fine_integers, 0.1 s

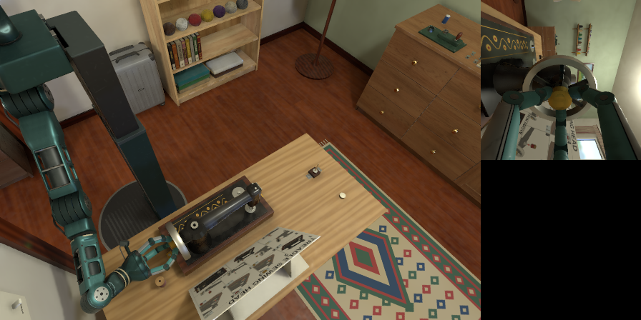R -34 501 201, -100 4 1, 3 50 86, 28, tips 0 -23 151, 19 11 151, -20 11 151. Base. Camera -30 830 1113, -35 -42 -84, -79 61 3
-3414,50073,20131,7817,-14296,-8486,2850,0,-2331,15124,1885,1088,15085,-1955,1129,15090,0,0,0

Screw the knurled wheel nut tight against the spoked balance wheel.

-3147,49920,19908,7144,-14615,-7679,2624,0,1363,12697,-2221,-1286,11410,2242,-1312,11333,2,0,-1
